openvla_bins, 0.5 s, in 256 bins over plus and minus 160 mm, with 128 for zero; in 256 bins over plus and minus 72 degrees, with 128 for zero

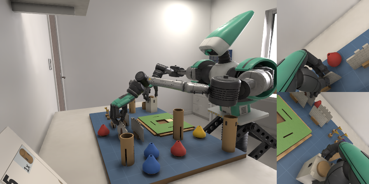R 86 41 1098, 3 98 18, -82 13 -56, 55, tips 15 11 124, 24 80 126, 6 81 125, -10 40 66, -22 39 60. L -91 135 751, -4 99 14, 93 -1 36, 1, tips 15 -36 125, 24 -52 126, 6 -52 126, -10 -40 66, -21 -39 59. Base. Camera 347, -3 -98 -18

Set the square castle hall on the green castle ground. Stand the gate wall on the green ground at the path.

128 117 120 128 128 128 99 129 139 127 127 126 128 128 121 127 128 128 125 129 128 125 128 128 128 128 128 128 1 128 121 125 127 132 126 128 131 127 128 128 123 129 127 124 128 128 128
